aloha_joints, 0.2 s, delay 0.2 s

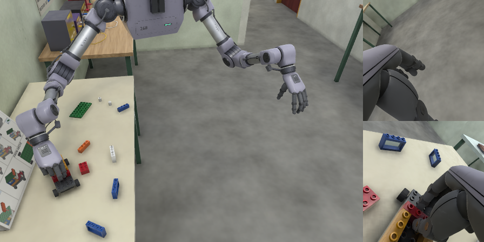R joints 14 47 78 64 -59 -30, 534 -559 53, 7 0 -100, 96 28 7, 9, tips 15 33 124, 21 58 125, 5 57 125, -12 42 56, -28 40 51. L joints 26 26 93 25 -82 1, 594 423 134, 0 0 -100, -100 0 0, 96, tips 15 12 123, 26 -105 124, 5 -106 125, -16 -106 122, -40 -102 103. Torso joints 387. Base. Camera 1337 -413 846, -72 31 -62, 40 92 0
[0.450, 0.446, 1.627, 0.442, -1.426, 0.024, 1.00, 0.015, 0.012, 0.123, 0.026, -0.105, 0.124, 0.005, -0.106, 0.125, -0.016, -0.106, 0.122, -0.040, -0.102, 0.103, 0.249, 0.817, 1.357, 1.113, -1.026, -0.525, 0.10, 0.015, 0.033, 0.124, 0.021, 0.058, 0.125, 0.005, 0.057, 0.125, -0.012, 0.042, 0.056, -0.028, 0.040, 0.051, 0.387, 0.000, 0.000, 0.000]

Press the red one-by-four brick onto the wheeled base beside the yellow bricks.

[0.450, 0.448, 1.629, 0.444, -1.428, 0.025, 1.00, 0.015, 0.012, 0.123, 0.026, -0.105, 0.124, 0.005, -0.106, 0.125, -0.016, -0.106, 0.122, -0.040, -0.102, 0.103, 0.251, 0.819, 1.352, 1.116, -1.032, -0.528, 0.00, 0.017, 0.049, 0.119, 0.021, 0.051, 0.122, 0.005, 0.049, 0.122, -0.012, 0.043, 0.056, -0.027, 0.040, 0.051, 0.386, 0.000, 0.000, 0.000]
